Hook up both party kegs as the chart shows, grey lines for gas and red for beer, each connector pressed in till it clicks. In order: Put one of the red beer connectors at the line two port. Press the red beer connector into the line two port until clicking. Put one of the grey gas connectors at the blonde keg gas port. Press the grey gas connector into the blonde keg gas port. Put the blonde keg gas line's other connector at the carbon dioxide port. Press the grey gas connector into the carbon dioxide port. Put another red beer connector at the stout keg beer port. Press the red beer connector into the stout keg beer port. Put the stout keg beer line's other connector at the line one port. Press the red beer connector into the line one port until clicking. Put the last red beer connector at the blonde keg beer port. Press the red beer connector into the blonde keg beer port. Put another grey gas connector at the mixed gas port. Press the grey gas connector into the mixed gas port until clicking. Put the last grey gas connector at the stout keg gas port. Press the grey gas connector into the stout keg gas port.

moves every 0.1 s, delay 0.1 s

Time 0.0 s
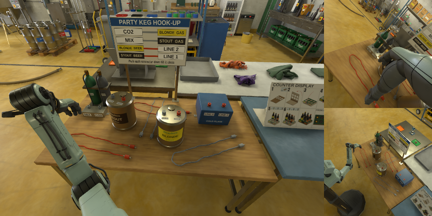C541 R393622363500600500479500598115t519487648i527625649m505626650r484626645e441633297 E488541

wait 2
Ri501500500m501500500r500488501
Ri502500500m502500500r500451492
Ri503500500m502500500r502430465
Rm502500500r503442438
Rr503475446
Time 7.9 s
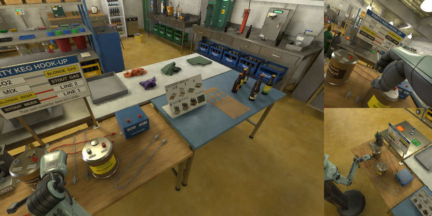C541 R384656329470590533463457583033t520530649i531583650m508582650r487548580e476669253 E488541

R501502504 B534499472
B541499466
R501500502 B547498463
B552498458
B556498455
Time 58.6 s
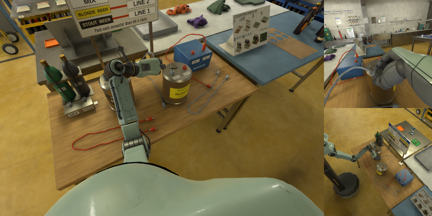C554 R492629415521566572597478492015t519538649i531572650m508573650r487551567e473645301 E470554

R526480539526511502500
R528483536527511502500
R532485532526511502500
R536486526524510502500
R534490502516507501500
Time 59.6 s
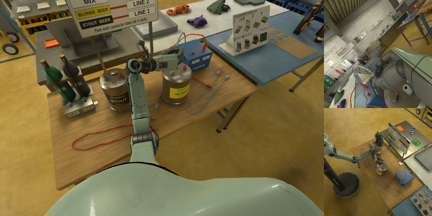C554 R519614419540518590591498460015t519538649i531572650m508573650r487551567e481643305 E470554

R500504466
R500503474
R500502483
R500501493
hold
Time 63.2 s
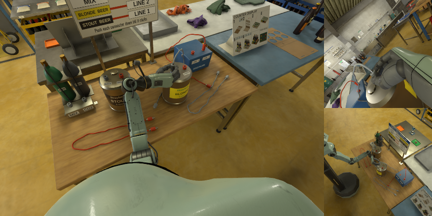C554 R513630409541518590591501458015t522539649i530574650m508572650r487551567e480653291 E470554

R499499501
R499492501
R499492499
hold
R499501498
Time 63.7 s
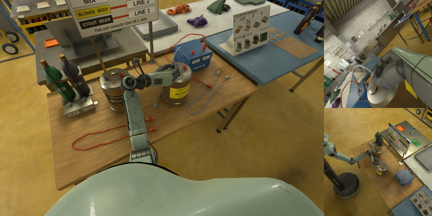C554 R513628408541519589591501459015t519538648i530573650m508572650r487551567e480653291 E470554

R500505499
R500507500
R500506500
R500504499
R500504500
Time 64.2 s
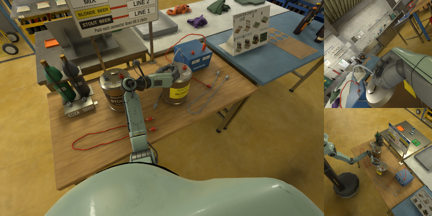C554 R513629408541518589591501458015t520538648i530573650m508572650r487551567e480653291 E470554

hold
hold
hold
R500505500t499524491i498486495
R500507500
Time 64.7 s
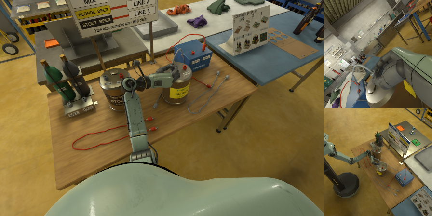C554 R513629408541518590591501459015t520538648i530573650m508572650r487551567e480653291 E470554

hold
hold
Rt497524491
hold
R500505501
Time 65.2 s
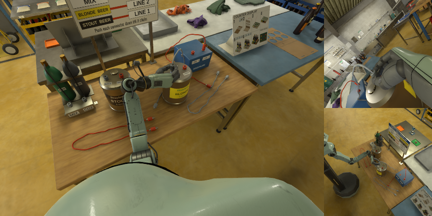C554 R513630408541518590591501459015t521538648i530573650m508572650r487551567e480653291 E470554

R500499501
R500493501
R501493503
R502496504
R502501502
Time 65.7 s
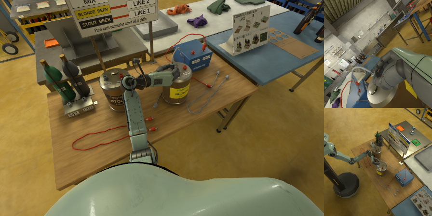C554 R513628408541519589591501458015t517538648i530572650m508573650r487551567e480653291 E470554

R500505501
R500507500
R500506500
R500504499t502524492i499488496
hold
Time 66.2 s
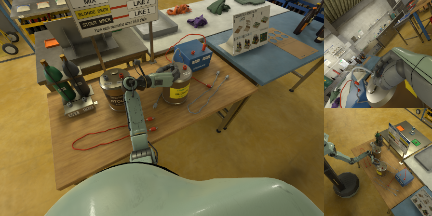C554 R513630409541519589591501459015t517538648i530571649m508573650r487551567e481653292 E470554

hold
hold
hold
hold
R500504501
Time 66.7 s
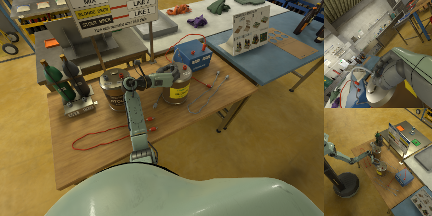C554 R513630409541518590591501459015t518538648i531571650m508573650r487551567e481653291 E470554

R500508501t503531488i497485494m499485493
R500509502t503532488i497484494m499484493
R500509502
Rt502532487i497483493
hold
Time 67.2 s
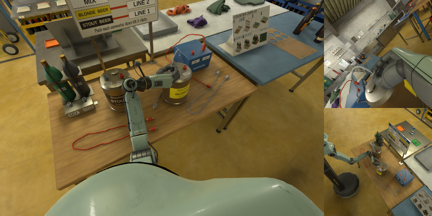C554 R513632410541518590591501458014t519539648i531572650m508573650r487551567e481653292 E470554

hold
hold
hold
hold
R500502501t500519494i499489496m500490496
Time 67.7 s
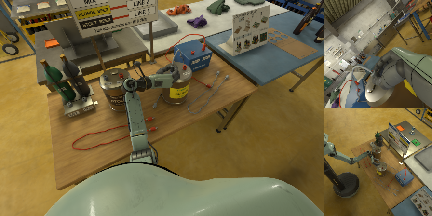C554 R513632410541518590591501458014t519539648i530572650m508573650r487551567e481653292 E470554

R500498500498499500500t500503499i500498499m500498499
R500494501493497498500t500499500i500501500m500501500
R501491502489496496500
R501488502487495495500i499500500m500501500
R501488503486495494500t501500500i499500500
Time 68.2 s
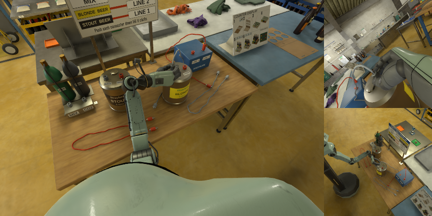C554 R513629409538528588593492463019t518537648i531574650m508575650r487551567e481653291 E470554

R501488503486495494500t501496500i500504500m500504500
R502488503486495494500t501495500m500504500r500498505
R502488502486495494500t500497500i501504500r500499506
R501490502486495495500r500500508
R500492503486495495500r500499507
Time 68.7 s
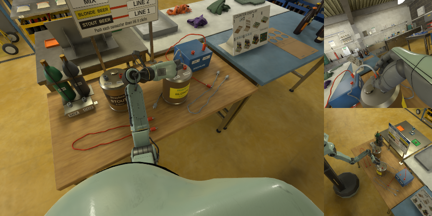C554 R514624411533547581594473477027t519533648i531579650m508579650r487550572e481651295 E470554

R501493504486495494500t500502500i500498500m500498500r500498506
R501495503486494494500t500505501i500494500m500494500
R501497502487495495500t500504500r500500502
R501498502493497497500t500505500i500496500
R500500501498499499500t501507498i499496499m500496498r500500499
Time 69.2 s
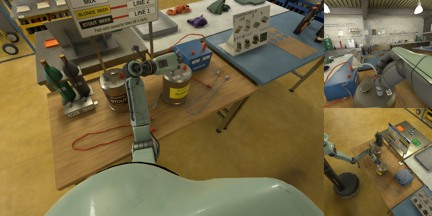C554 R514622412532564570592461494017t519537649i531574650m508574650r487548580e482648299 E470554

Rt500501500i500499500m500499500r500499500
Rt500501500i500498500m500499500r500499500
Rt501509497i499495498m500495498r500501498
Rt500501500i500497500m500497500r500501500
Rt499497501i500496501m500496501
